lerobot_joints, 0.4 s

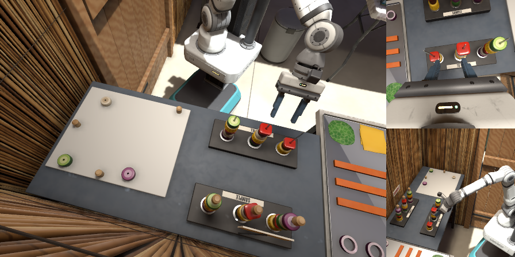R joints -60 16 95 -29 46 -124, 426 478 154, 51 18 -84, 34 -94 0, 52. Torso joints 348. Camera 857 415 665, -39 -22 -89, -60 80 6
{"j1.pos": -59.9, "j2.pos": 16.0, "j3.pos": 95.5, "j4.pos": -28.7, "j5.pos": 46.2, "j6.pos": -123.7, "grip.pos": 48, "t1.pos": 348.4}

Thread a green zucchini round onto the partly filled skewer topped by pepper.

{"j1.pos": -49.6, "j2.pos": 10.9, "j3.pos": 97.2, "j4.pos": -24.6, "j5.pos": 47.1, "j6.pos": -132.3, "grip.pos": 48, "t1.pos": 348.4}
